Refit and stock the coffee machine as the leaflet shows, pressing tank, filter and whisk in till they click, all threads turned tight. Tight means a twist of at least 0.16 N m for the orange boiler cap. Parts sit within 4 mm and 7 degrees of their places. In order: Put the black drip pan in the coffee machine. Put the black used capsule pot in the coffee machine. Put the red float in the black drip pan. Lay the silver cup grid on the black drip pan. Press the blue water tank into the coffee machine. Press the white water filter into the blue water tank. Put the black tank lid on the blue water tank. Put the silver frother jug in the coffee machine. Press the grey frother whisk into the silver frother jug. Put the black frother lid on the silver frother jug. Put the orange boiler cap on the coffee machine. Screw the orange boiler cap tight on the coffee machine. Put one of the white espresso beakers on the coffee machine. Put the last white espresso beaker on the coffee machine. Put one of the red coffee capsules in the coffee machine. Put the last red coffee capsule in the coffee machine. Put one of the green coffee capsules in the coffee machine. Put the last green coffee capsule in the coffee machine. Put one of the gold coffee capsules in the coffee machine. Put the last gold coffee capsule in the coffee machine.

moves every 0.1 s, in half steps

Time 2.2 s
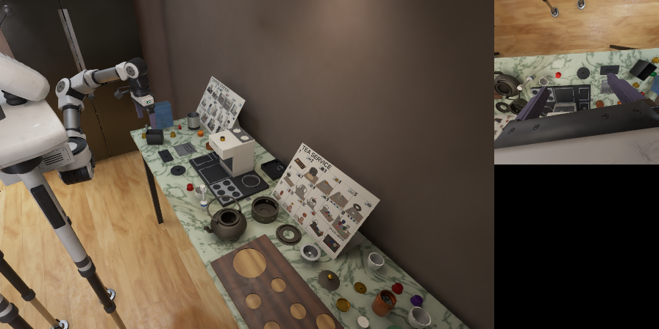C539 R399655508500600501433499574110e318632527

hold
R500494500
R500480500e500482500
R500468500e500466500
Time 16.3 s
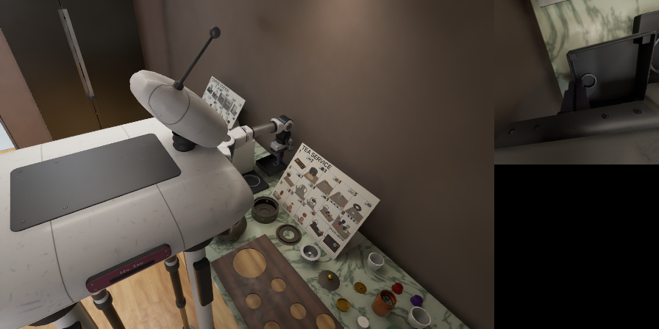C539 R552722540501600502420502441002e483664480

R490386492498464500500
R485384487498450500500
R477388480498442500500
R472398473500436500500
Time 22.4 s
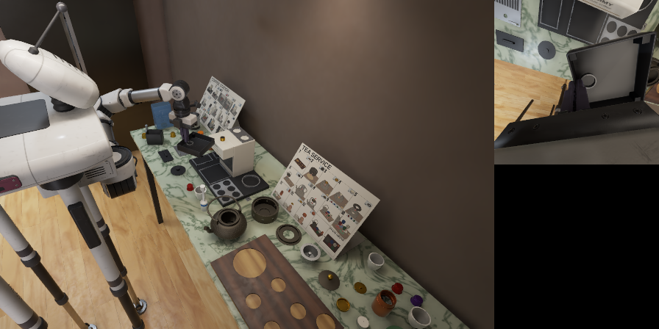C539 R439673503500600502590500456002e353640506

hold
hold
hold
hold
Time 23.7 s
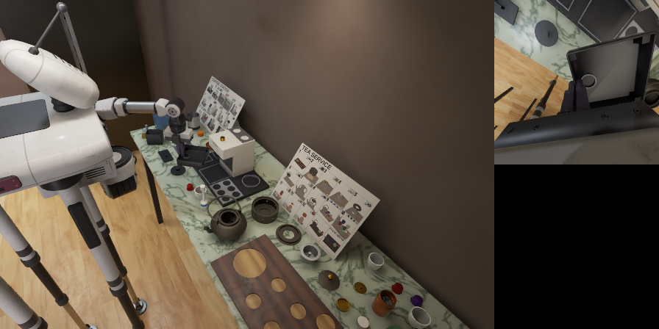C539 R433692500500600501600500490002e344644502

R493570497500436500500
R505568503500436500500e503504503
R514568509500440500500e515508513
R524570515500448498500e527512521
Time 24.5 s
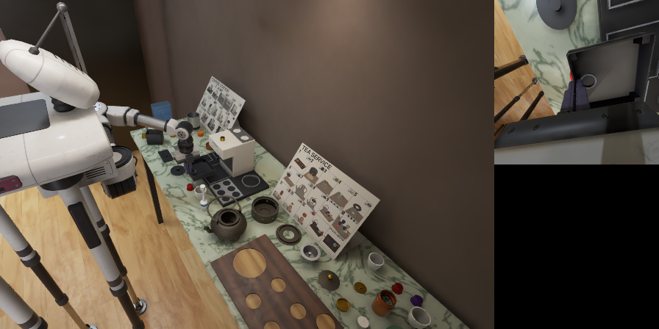C539 R439720503500600501584500554002e350648507

R502514502
R500506500
hold
hold
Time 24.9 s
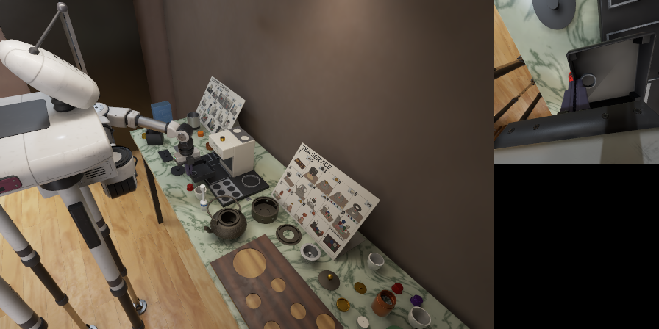C539 R439722504500600501584499554002e350649507

hold
hold
R514500509
R531500522
R551502536
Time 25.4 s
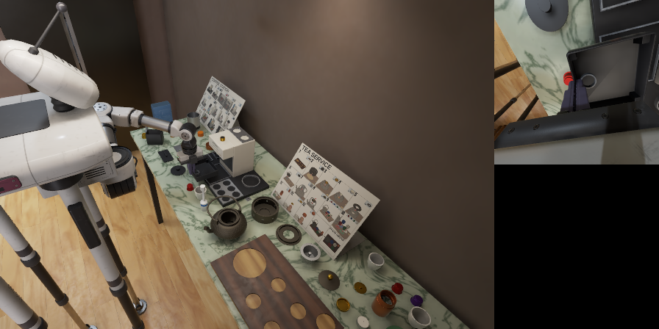C539 R443722507500600501584500554002e353650509

R563504544
R558512543
R544522535
R527528523
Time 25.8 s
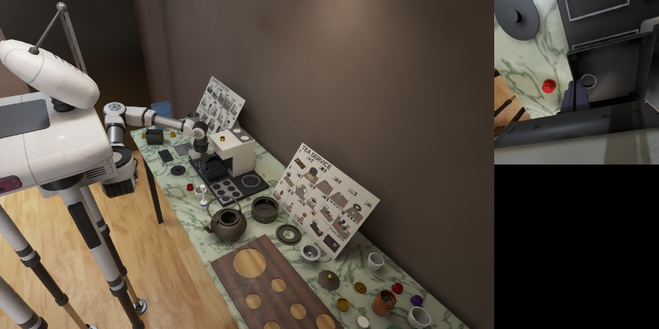C539 R454724514500600501584500554002e365652514

R513532512
R505526503
R500516502
R500506500
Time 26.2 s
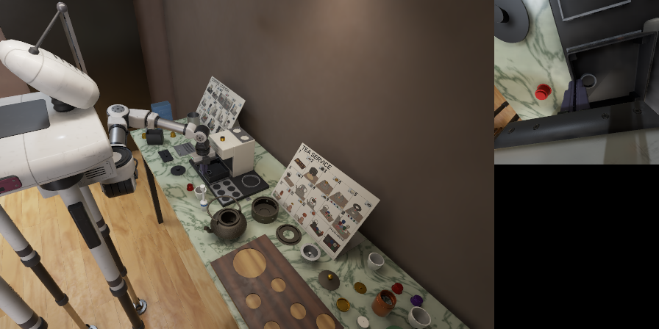C539 R456730516500600501584499554002e367655516

R500502500
hold
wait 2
R502502500500500498500
R503506497497502497500
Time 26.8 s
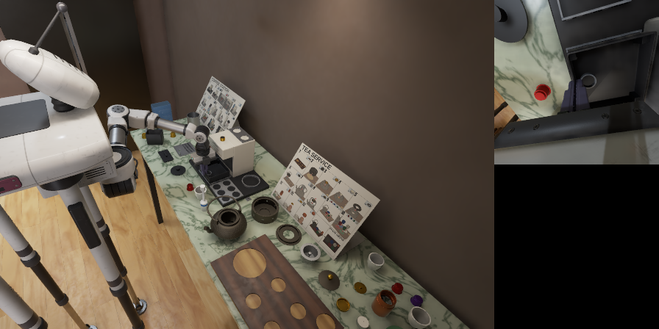C539 R456730516501600501584499554002e367655516

R503508497497502497500
R502508500
R500508500
R500508500
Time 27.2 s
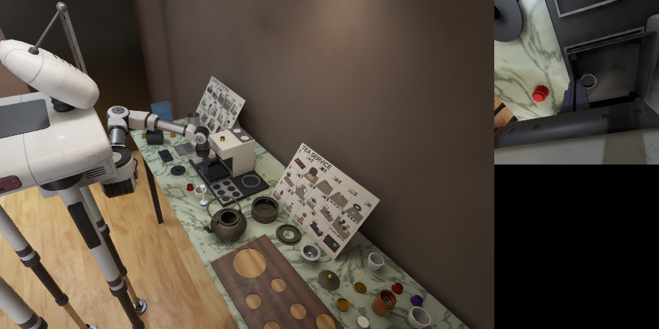C539 R456732516502600499584498554002e366657516

R500510500
R500500500500500500500
hold
hold
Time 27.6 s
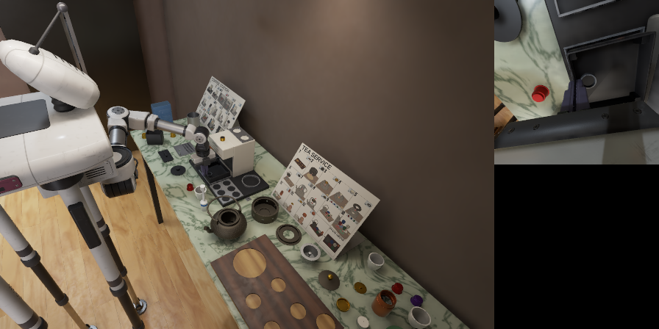C539 R456732516502600499585499553002e366657516

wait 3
R500500500
R500502500
hold
R500502500
hold
hold
R500500500
R500498500
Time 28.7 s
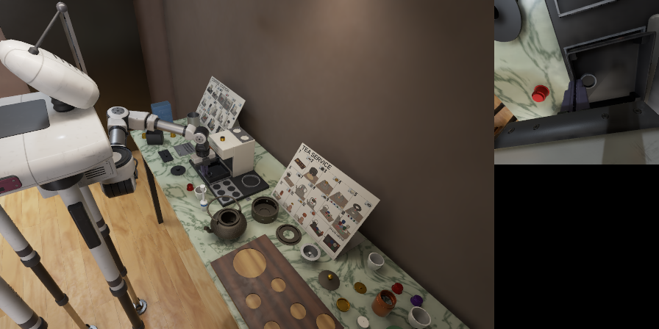C539 R456732515503600498584499554002e366657516

R500496500
hold
R500496500
hold
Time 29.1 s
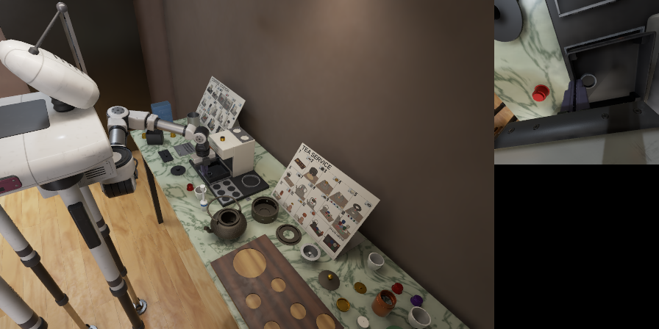C539 R456732515502600499584499553002e366657516

hold
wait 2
R500498502502498502500
R499496504
R499498504502498502500
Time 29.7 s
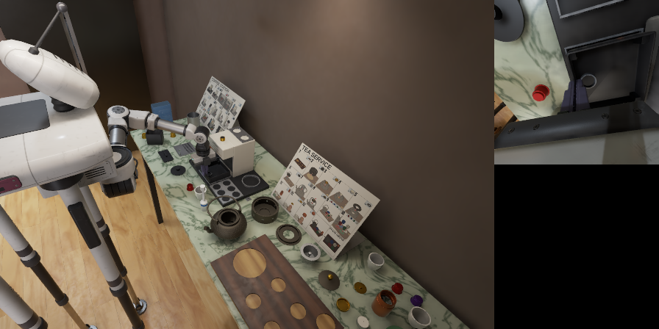C539 R456731516502600500584499554002e367656516

R498504502
R500508500
R500510498
R500508500
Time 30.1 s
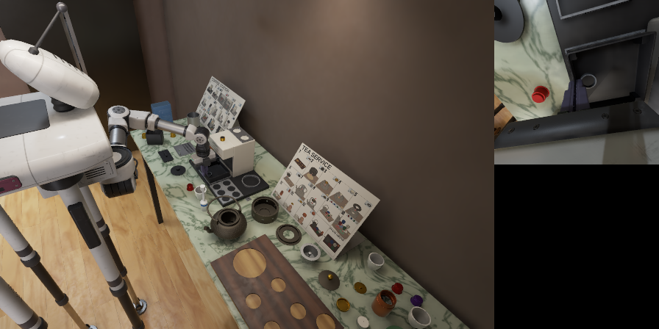C539 R456732516501600500584499555002e367656516

R500506500
R500506500
R500506500
R500500500500500500500
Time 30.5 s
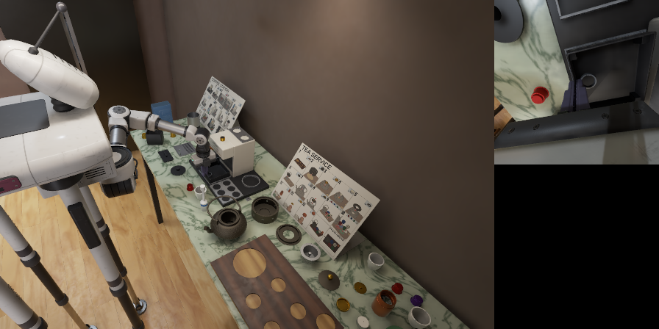C539 R456733516501600501584499555002e368656516

hold
hold
hold
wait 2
R500500500500500498510
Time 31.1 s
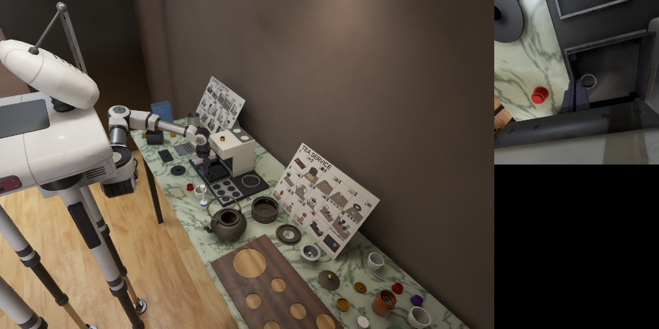C539 R456733516501600501584499555002e368656516

R500500500498500498509
hold
hold
hold
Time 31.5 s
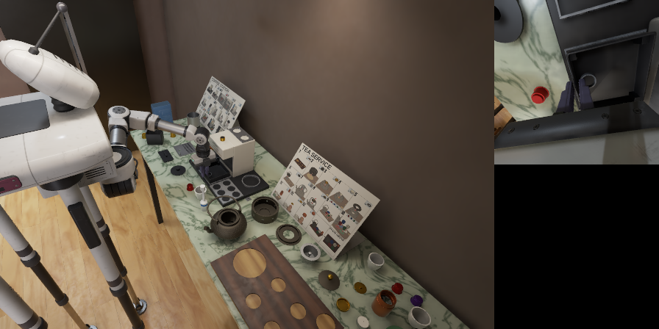C539 R456733516501600500584499555011e367657516

hold
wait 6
R500482500500500500540
R498464502500500500540
R490450510500500500540
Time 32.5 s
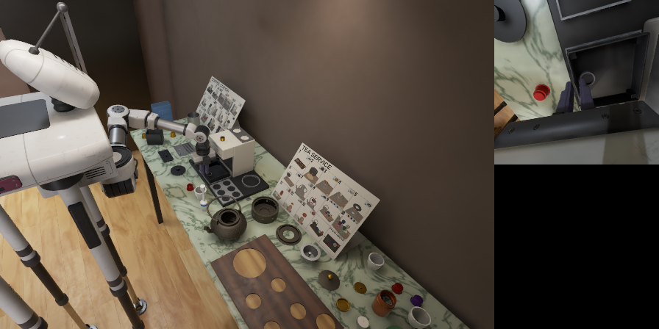C539 R456729516501600500584499555020e367655516

R478448521500502500540
R454452543500512500540
R433458561500522500500
R418468575500538500500
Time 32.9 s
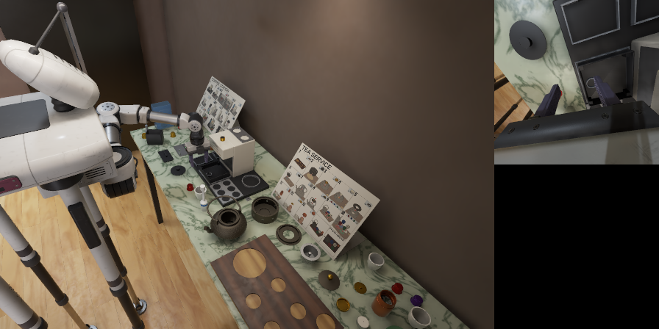C539 R449720522501600500587499549064e358650511

R409478581500552500500
R411484579500562500500
R414488576500568500500
R419490573502570502500
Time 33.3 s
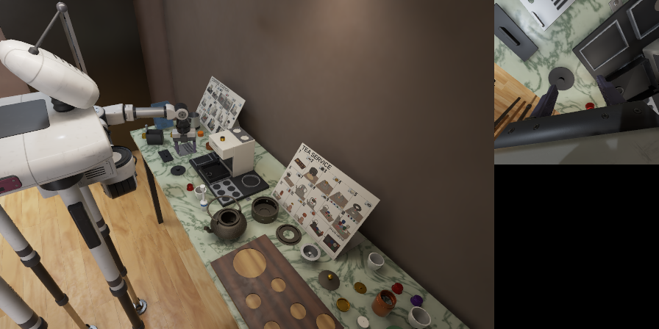C539 R428715541501600499600499506074e345652505

R425490569502572502500e470520484
R428490567502572502500
R430492564502572500500
R430492562502572500500
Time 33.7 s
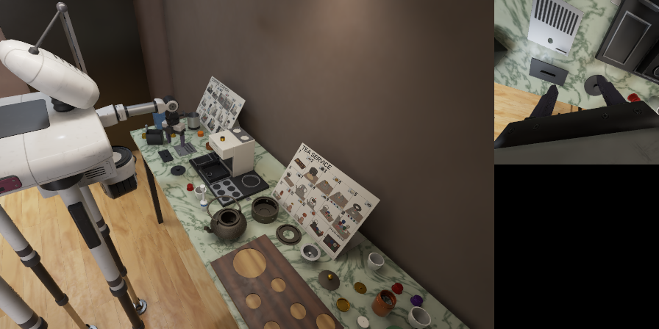C539 R412713555500600500589500455074e339656502

R430492564500572500500
R428490567502570502500
R425490569502570502500
R418488573502572500500
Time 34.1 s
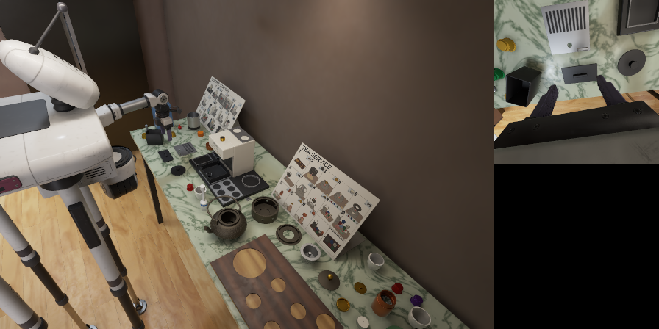C539 R397711569500600501556500417074e338658501

R414490578500570500500
R409492583502562502500
R409498583502550502500
R414506578502534500500
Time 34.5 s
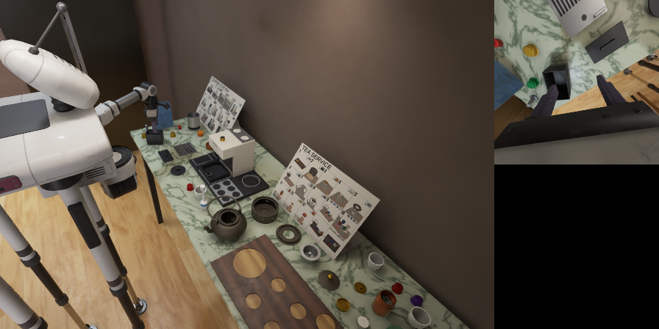C539 R378709586501600501514500401074e341659504

R426516567500520502500
R449526548500510502500
R471530529502504502500
R486524513
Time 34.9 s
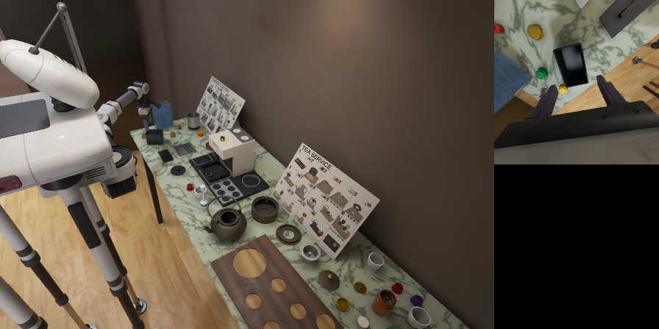C539 R366713597501600500504500400074e348662508

R497516505
R500508502
R502504502
hold
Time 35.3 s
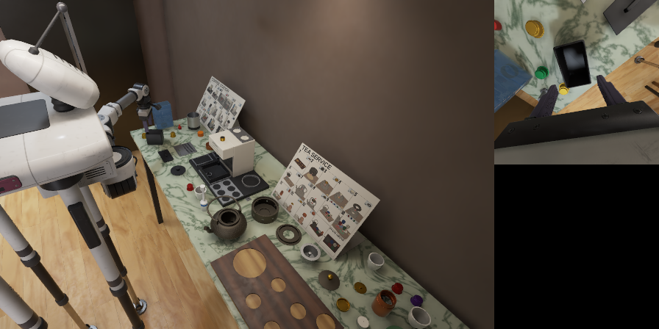C539 R365716597500600501504501400074e348663509

hold
hold
R502512500
R504526499
R504542499
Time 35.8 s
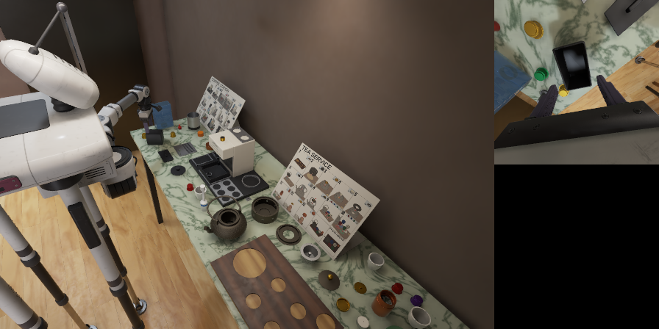C539 R366718597500600501504501400074e348664509

R504546499500500502500
R502540500
R500528500
R500520500
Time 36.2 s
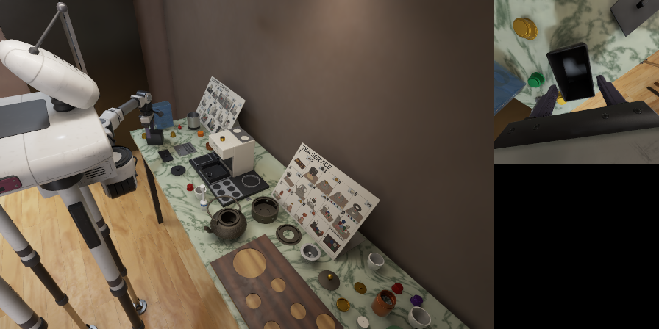C539 R366726597499600501504501400074e348668509

R500512500
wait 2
R500500500
hold
R500500500500500500478
hold
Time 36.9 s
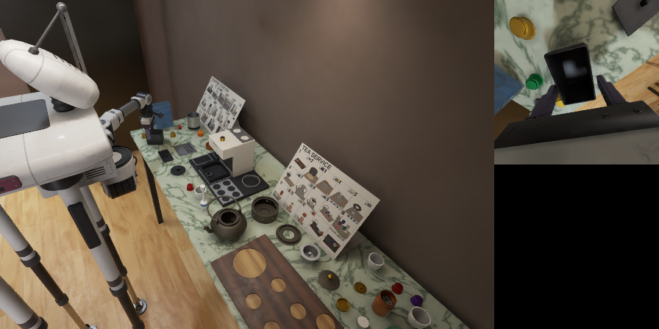C539 R366728597499600501504501400074e347669509

hold
hold
hold
hold
hold
R500500500500500500493
R500500500500500500504
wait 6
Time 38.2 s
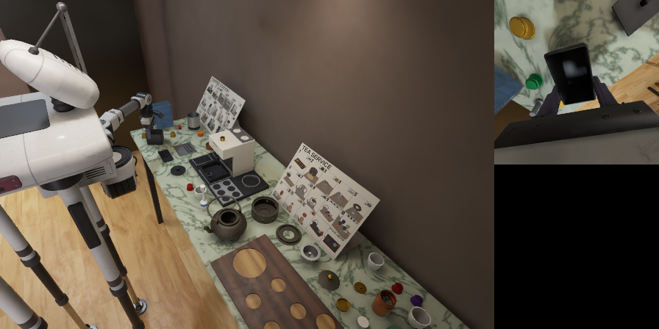C539 R366728597499600501504501400058e347669509

R502484500
R505468497
R520458488
R540458475500496500500
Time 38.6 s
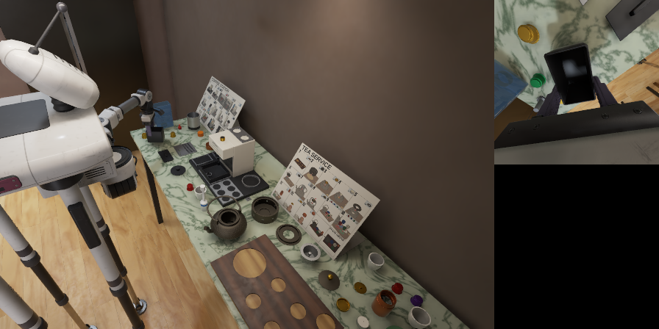C539 R369722596499600502504502400058e347666508

R565462459500492500500
R585468447500488500500
R593478439500482498500
R597484436498478498500
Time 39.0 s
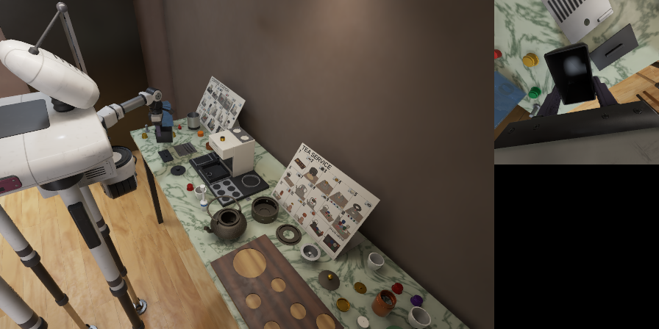C539 R387716584499600502515502401058e343662505

R599488436498476498500
R601488435498474498500e510498506
R601490435500472498500
R601492437500470498500
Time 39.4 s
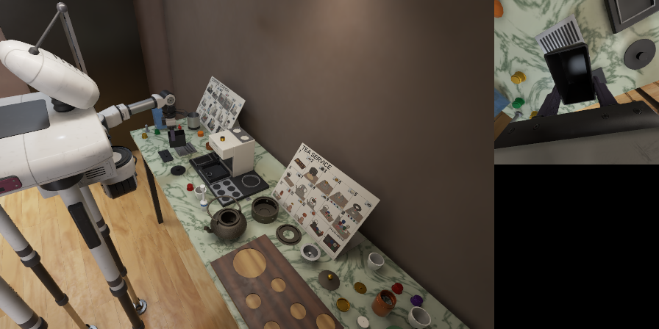C539 R408714571499600502534502406058e344661506

R601490437500472498500
R599492436498476500500
R599496436498480500500
R597502438500482498500
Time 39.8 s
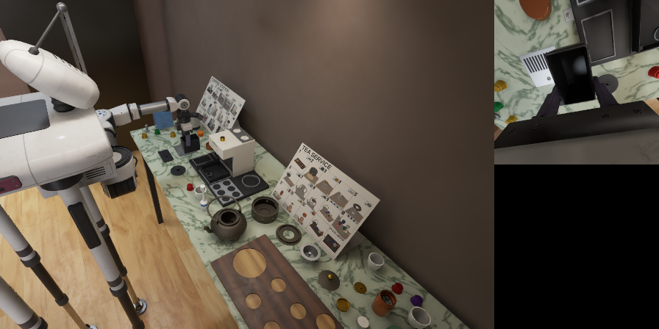C539 R427712559499600501548501412058e351658510

R586512445500488498500
R570520454500494500500
R549526469
R527528482
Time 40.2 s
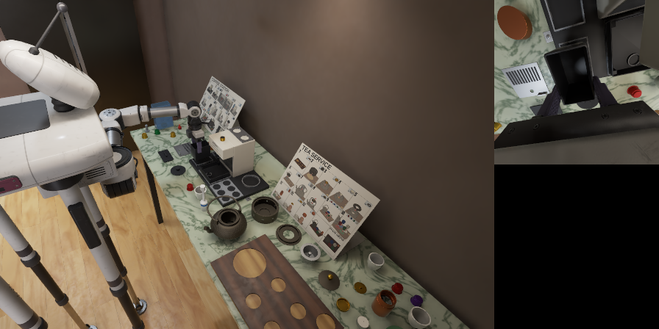C539 R443717549499600501554502416058e359659514

R510522492
R502514498
R500506500
hold
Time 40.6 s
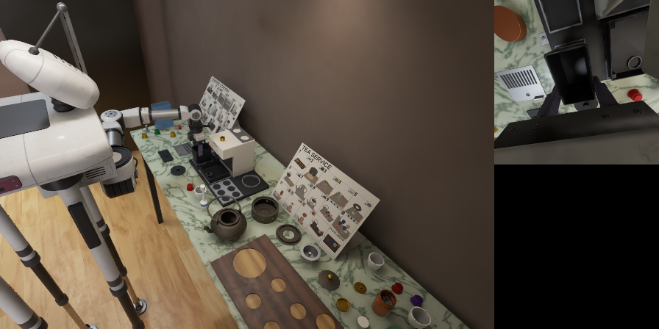C539 R443720548500600501553501415058e360660514

R500500500
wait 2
R500502500500498498500
R500506500
R500508500
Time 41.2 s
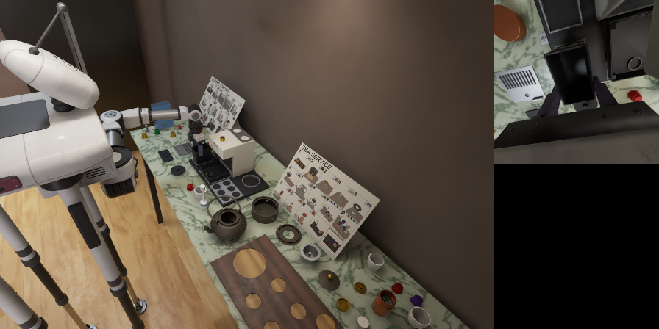C539 R443721548500600501554501416058e360661514

R500510500
R500510500
R500510500
R500510500
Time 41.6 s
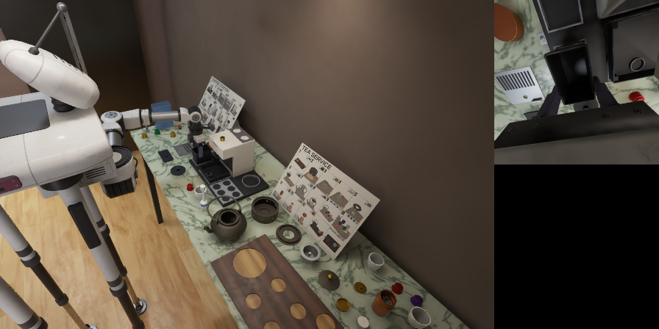C539 R443723548500600501554501416058e360662514

R500510500
R502506500
hold
hold
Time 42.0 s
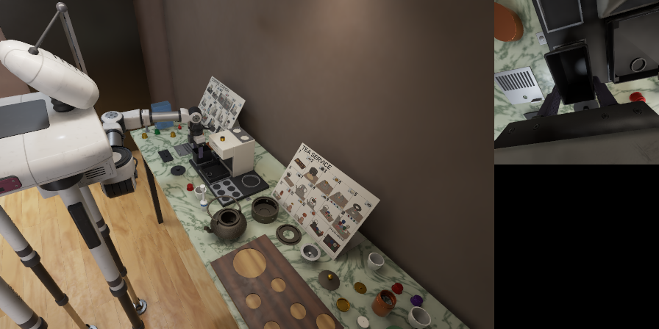C539 R443723548500600501554501416058e360662514

R500500500500500500500
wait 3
R500502500500500500510
R500504500500500498509
R500506500
hold
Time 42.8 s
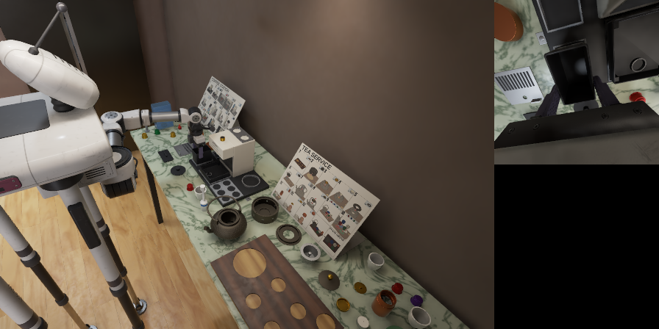C539 R443724548500600501554501416068e360663514

hold
hold
hold
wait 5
R500482500
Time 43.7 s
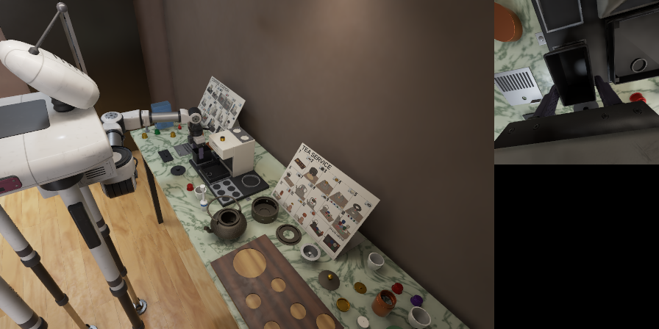C539 R443724548500600501554501416067e360663514

R500464502500502500500
R497452507500508500500
R494450511498516502500
R492458520497532505500
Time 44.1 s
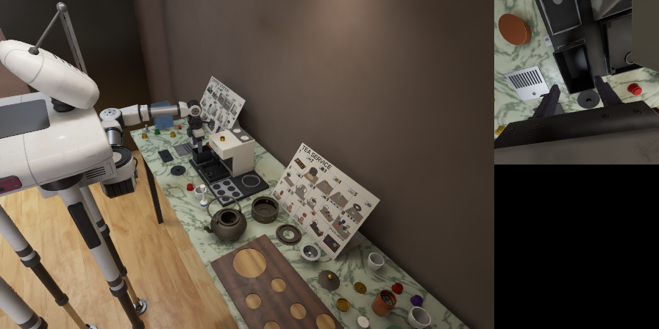C539 R443714550500600501547501411067e360658514

R491470524498548509500
R489478527498560509500
R490480529498566511500
R486484532500566510500
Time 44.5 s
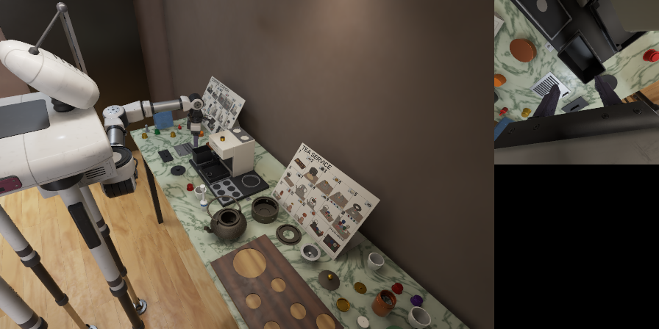C539 R441709556493600501504501400067e364655515

R488484531500566510500
R486486532502562510500
R488486531504556509500
R488488531503542505500
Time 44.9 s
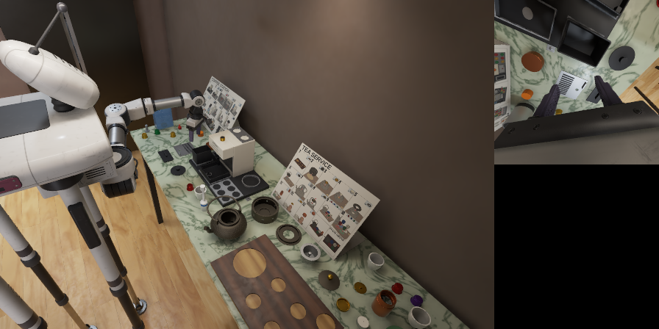C539 R438706562487599507462501408067e366653515

R490488529501528504500
R492490522500514502500
R495494515
hold
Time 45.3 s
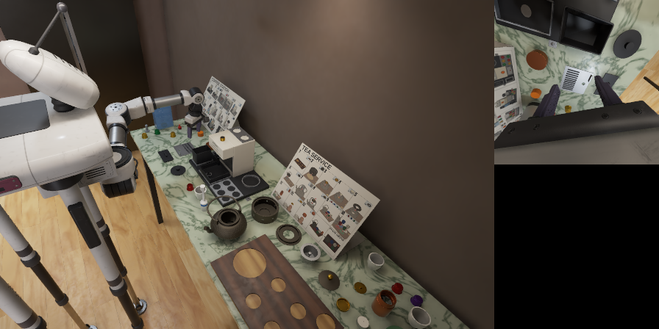C539 R436704567487599508453501412067e367652515

hold
R500500500
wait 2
B500503500
B500508500
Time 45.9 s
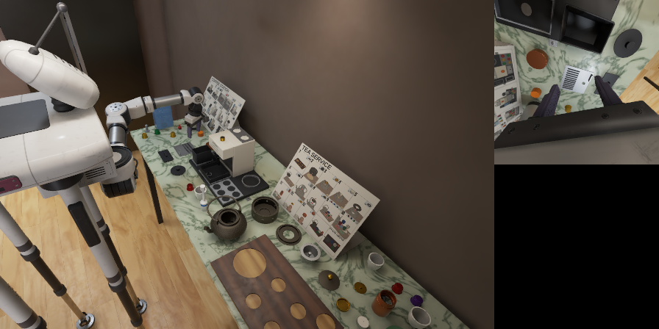C539 R436704567487599508453501412067e367652516

B500515500
B500521500
B501526500
B501531500
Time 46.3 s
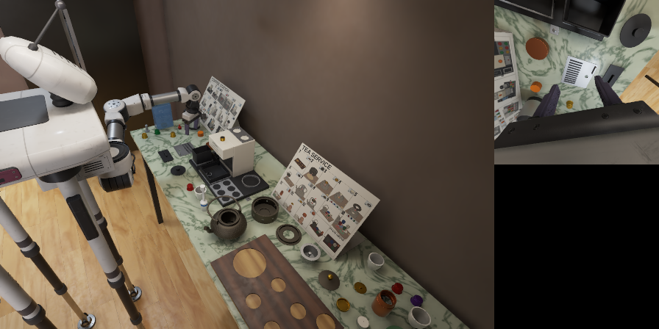C539 R431704575487599508453501412067e363652522

B501535500
B501538500
B501540500
B500542500
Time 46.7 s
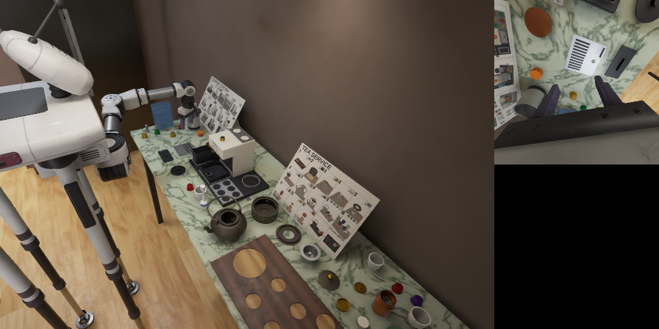C539 R422704589487599508453501412067e354652536

B500542499
B501542499
B501541500
B501539500
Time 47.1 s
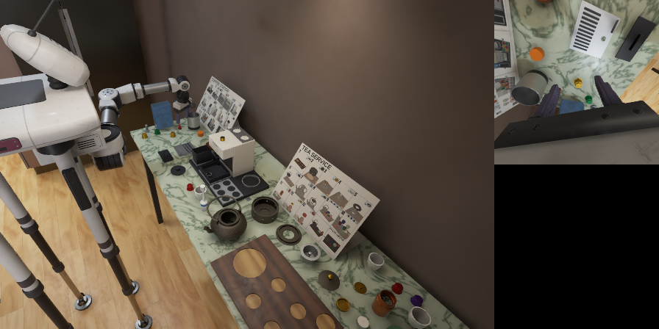C539 R414704602487599508453501412067e345652551

B501536500
B501532500
B500528500
B500523500
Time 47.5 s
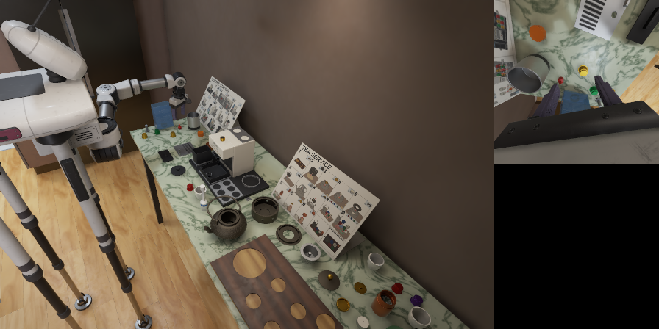C539 R406704616487599508453501412067e338652563

B500517500
B500511500
hold
hold
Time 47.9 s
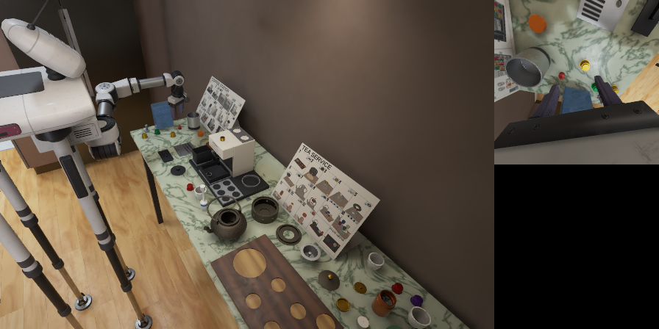C539 R404704619487599508453501412067e335652567

hold
hold
hold
R496508511500508502460
